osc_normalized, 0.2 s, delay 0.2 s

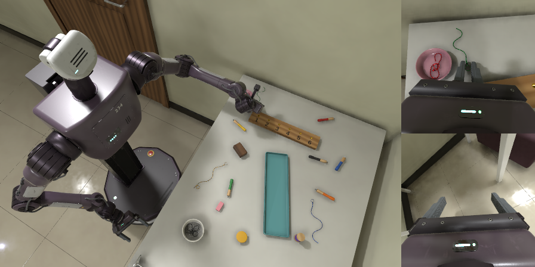R 255 -260 535, 68 -1 -73, -32 -90 -28, 110. L 449 589 803, 10 69 -72, 99 -14 0, 14. Base. Camera 652 -212 1954, -27 38 -89, 84 55 -2

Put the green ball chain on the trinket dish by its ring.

[0.000, 0.000, 0.000, 0.000, 0.000, 0.000, -1.00, -0.002, -0.001, 0.261, -0.005, -0.001, -0.046, 0.76, 0.000, 0.000, 0.000]
